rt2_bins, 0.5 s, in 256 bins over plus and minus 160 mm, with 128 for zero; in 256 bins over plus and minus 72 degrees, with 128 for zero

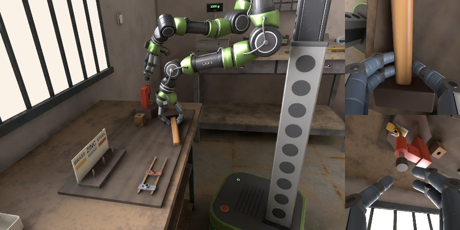R 549 199 1026, 26 33 -91, -78 62 0, 29, tips 0 -23 145, 12 23 147, -12 23 146. L 348 298 840, -20 -11 -97, 87 43 -23, 20, tips 0 20 144, 12 -18 147, -12 -16 145. Base. Camera -143 1094 1300, 48 -77 -42, -86 -51 -6

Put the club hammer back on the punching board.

0 128 128 128 128 128 128 195 128 128 128 128 128 128 128 128 128 128 128 128 128 128 128 245 128 129 129 128 129 127 128 130 127 128 128 128
